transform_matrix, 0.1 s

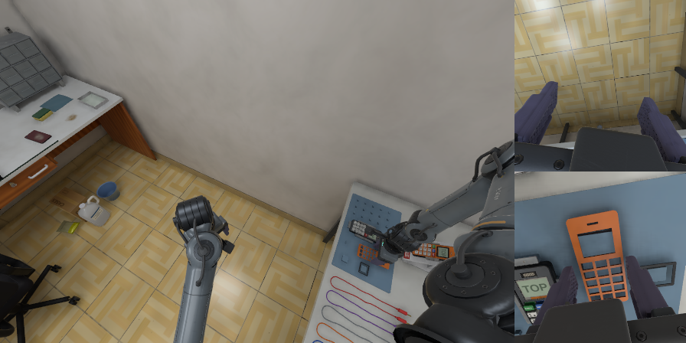R 53 -554 838, 0 0 -100, -37 93 0, 57. L 456 -81 1074, 0 0 -100, 0 -100 0, 94. Base. Camera 213 -49 1731, 43 -39 -82, -68 -74 0
right matrix: -0.928 -0.372 0.001 0.053 -0.372 0.928 -0.003 -0.554 0.000 -0.003 -1.000 0.838; gripper: 0.057
left matrix: 1.000 0.000 0.000 0.456 0.000 -1.000 0.000 -0.081 0.000 0.000 -1.000 1.074; gripper: 0.094
base: 0.000 0.000 0.000

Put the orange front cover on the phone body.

right matrix: -0.928 -0.374 0.002 0.054 -0.374 0.928 0.001 -0.553 -0.002 0.000 -1.000 0.838; gripper: 0.062
